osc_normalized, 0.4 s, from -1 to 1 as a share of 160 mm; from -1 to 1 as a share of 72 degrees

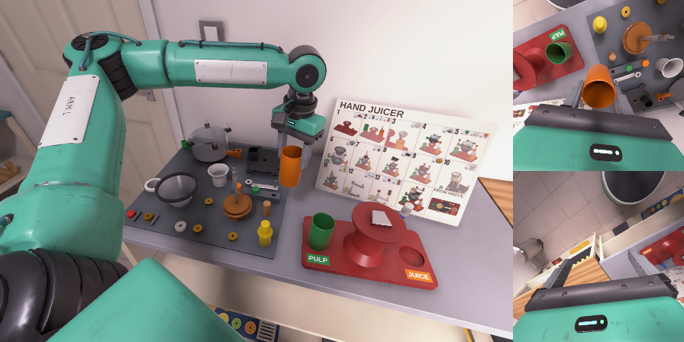R 361 -389 381, 0 0 -100, 0 100 0, 110. L 543 248 224, 0 1 -100, 10 99 1, 55. Base. Head 36 40. Camera 122 50 566, 62 45 -64, 59 -81 0

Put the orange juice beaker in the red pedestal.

[0.000, -0.005, -0.002, 0.000, 0.000, 0.000, -1.00, 0.135, -0.668, 0.087, -0.001, 0.000, 0.004, 0.16, 0.000, 0.000, 0.000, 0.000, 0.000]
